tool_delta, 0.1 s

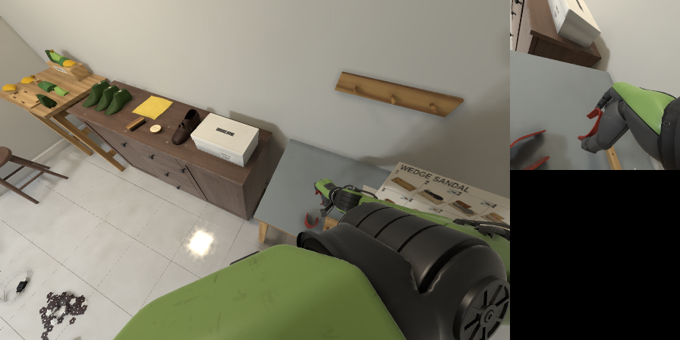R 286 692 299, 18 98 4, -27 1 96, 39, tips 15 9 124, 15 82 125, 6 44 69, -10 41 61. Base. Head -22 58. Camera 792, 0 85 53, 100 0 0

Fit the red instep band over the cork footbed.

R528530480495498507485t500503500i500496500m500500500r500500500 B500500500
